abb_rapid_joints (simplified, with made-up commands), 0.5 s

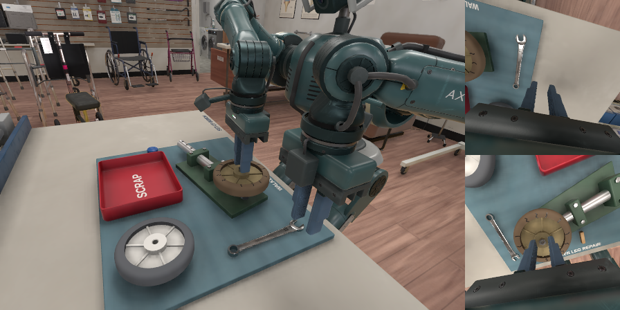R joints 120 -18 -116 68 -48 73 79, 410 154 113, 0 0 -100, -12 -99 0, 23. L joints 111 71 -100 106 99 -97 35, 418 358 135, 0 0 -100, 0 100 0, 22. Torso joints 266. Base. Camera 649 541 382, -42 -76 -48, -89 46 5
T_ROB_R: MoveAbsJ [120.1,-17.9,-116.2,67.6,-48.1,72.7,78.8], v10, fine, tool0;
T_ROB_R: g_MoveTo 22.9;
T_ROB_L: MoveAbsJ [111.0,70.6,-100.1,106.1,99.4,-97.3,35.4], v10, fine, tool0;
T_ROB_L: g_MoveTo 22.3;
Set_torso [265.6];
Set_base [0.0,0.0,0.0];

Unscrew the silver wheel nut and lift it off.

T_ROB_R: MoveAbsJ [118.3,-17.6,-115.3,68.0,-50.4,72.6,79.4], v20, fine, tool0;
T_ROB_R: g_MoveTo 0.0;
T_ROB_L: MoveAbsJ [110.9,70.7,-100.1,106.1,99.4,-97.2,35.4], v10, fine, tool0;
Set_base [0.1,-0.1,0.0];
